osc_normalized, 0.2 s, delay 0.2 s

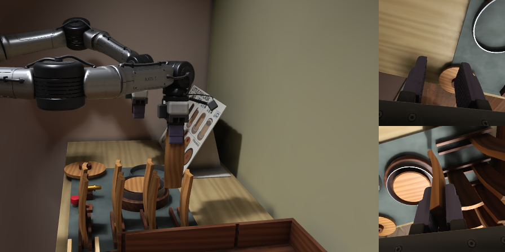R 663 -252 230, 0 -13 -99, -2 -99 13, 13. L 604 121 211, 0 14 -99, 0 -99 -14, 40. Base. Camera 446 -1243 548, 24 93 -27, 97 -23 6

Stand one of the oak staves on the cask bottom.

[-0.006, 0.079, 0.000, 0.014, 0.002, 0.593, 0.99, 0.000, 0.000, 0.000, 0.000, 0.000, 0.000, 0.16, 0.000, 0.000, 0.000]
